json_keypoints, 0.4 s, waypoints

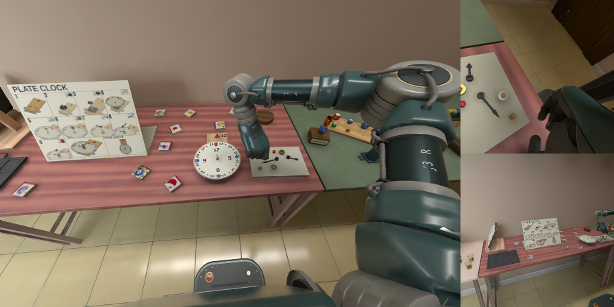R 464 -121 118, 21 3 -98, -86 -47 -20, 13, tips 16 26 105, 18 65 106, 6 43 72, -10 40 65, -21 40 58. Base. Head -5 52. Camera 129 -9 542, 62 -5 -79, -8 -100 0
{"arm": {"points": [438.7, -124.6, 235.2, 477.8, -113.1, 121.1, 449.3, -128.6, 114.6], "thumb": [16.4, 26.0, 105.2], "index": [17.8, 65.0, 105.6], "middle": [6.1, 43.2, 72.0], "ring": [-9.9, 40.2, 64.6], "little": [-21.3, 39.5, 58.1]}, "base": [0.0, 0.0, 0.000], "head": [-0.082, 0.902]}

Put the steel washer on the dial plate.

{"arm": {"points": [440.4, -167.7, 225.4, 462.8, -149.4, 107.2, 442.9, -184.4, 104.9], "thumb": [16.2, 22.4, 105.9], "index": [16.9, 71.1, 107.3], "middle": [5.9, 43.3, 74.1], "ring": [-9.9, 40.5, 66.7], "little": [-21.4, 39.5, 59.8]}, "base": [0.0, 0.1, 0.000]}
